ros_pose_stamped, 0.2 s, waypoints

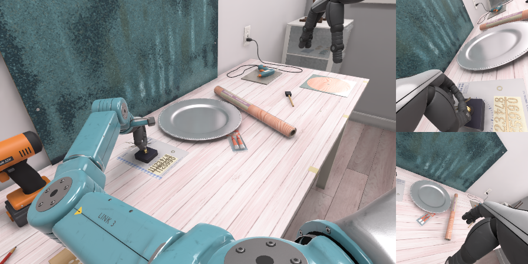R 542 -59 1103, 0 0 -100, 100 0 0, 96, tips 15 -12 123, 21 106 124, 4 106 125. L 723 351 791, 2 -17 -98, -100 7 -4, 0, tips 18 -40 104, 19 -52 106, 7 -44 68. Camera 58 296 1254, 83 -14 -54, -19 -98 -3
right_pose: {position: {x: 0.5418, y: -0.0588, z: 1.1029}, orientation: {x: 0.707, y: 0.707, z: 0.001, w: 0.000}}
right_gripper: {position: 0.0960}
right_thumb: {thumb_x: 0.0150, thumb_y: -0.0120, thumb_z: 0.1231}
right_index: {index_x: 0.0212, index_y: 0.1056, index_z: 0.1243}
right_middle: {middle_x: 0.0040, middle_y: 0.1063, middle_z: 0.1253}
left_pose: {position: {x: 0.7233, y: 0.3515, z: 0.7909}, orientation: {x: 0.678, y: -0.730, z: 0.071, w: 0.050}}
left_gripper: {position: 0.0000}
left_thumb: {thumb_x: 0.0177, thumb_y: -0.0396, thumb_z: 0.1039}
left_index: {index_x: 0.0194, index_y: -0.0515, index_z: 0.1060}
left_middle: {middle_x: 0.0066, middle_y: -0.0437, middle_z: 0.0679}

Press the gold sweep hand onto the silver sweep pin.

right_pose: {position: {x: 0.5436, y: -0.0582, z: 1.1020}, orientation: {x: 0.707, y: 0.707, z: 0.000, w: 0.000}}
left_pose: {position: {x: 0.7213, y: 0.3530, z: 0.7766}, orientation: {x: 0.678, y: -0.730, z: 0.064, w: 0.055}}
left_thumb: {thumb_x: 0.0177, thumb_y: -0.0411, thumb_z: 0.1049}
left_index: {index_x: 0.0193, index_y: -0.0488, index_z: 0.1058}
left_middle: {middle_x: 0.0066, middle_y: -0.0439, middle_z: 0.0691}
